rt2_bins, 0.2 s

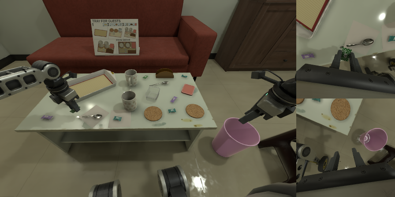R 288 -421 159, 16 7 -98, 42 -91 0, 40. L 540 261 80, 1 -1 -100, -62 -78 0, 26. Base. Head -12 45. Camera 119 -16 504, 69 -14 -71, -20 -98 0

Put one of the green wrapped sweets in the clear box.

0 128 128 128 128 128 128 161 128 81 144 129 129 65 209 128 128 128 128 128
